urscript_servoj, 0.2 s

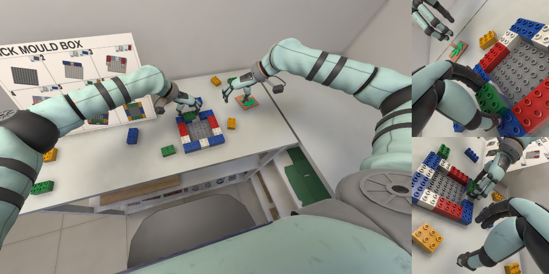R joints 55 76 -50 103 123 -64 -21, 489 -249 108, 0 1 -100, 36 93 0, 53, tips 13 6 105, 20 71 105, 5 72 105. L joints 80 26 -72 74 111 -59 -17, 511 -72 50, -1 0 -100, -3 100 0, 48, tips 13 -10 104, 20 -71 105, 5 -71 105. Torso joints 224. Base. Head -15 53. Camera 140 -22 529, 46 -16 -87, -26 -96 4
servoj([0.9587, 1.3300, -0.8662, 1.8063, 2.1489, -1.1145, -0.3704]) # right
rq_move(88) # right
set_thumb([0.013, 0.006, 0.105]) # right
set_index([0.020, 0.071, 0.105]) # right
set_middle([0.005, 0.072, 0.105]) # right
servoj([1.3916, 0.4550, -1.2597, 1.2908, 1.9413, -1.0323, -0.2948]) # left
rq_move(104) # left
set_thumb([0.013, -0.010, 0.104]) # left
set_index([0.020, -0.071, 0.105]) # left
set_middle([0.005, -0.071, 0.105]) # left
set_torso([0.224])
set_base([0.000, 0.000, 0.0000])
set_head([-0.2703, 0.9187])

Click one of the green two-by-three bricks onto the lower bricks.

servoj([0.9870, 1.3060, -0.8826, 1.7258, 2.0659, -1.0681, -0.2654]) # right
rq_move(96) # right
set_thumb([0.013, 0.009, 0.105]) # right
set_index([0.020, 0.069, 0.105]) # right
set_middle([0.005, 0.070, 0.105]) # right
servoj([1.4250, 0.4923, -1.2460, 1.3351, 1.9710, -1.0657, -0.2557]) # left
rq_move(44) # left
set_thumb([0.013, 0.000, 0.104]) # left
set_index([0.020, -0.079, 0.105]) # left
set_middle([0.005, -0.080, 0.105]) # left
set_base([0.000, 0.000, -0.0005])
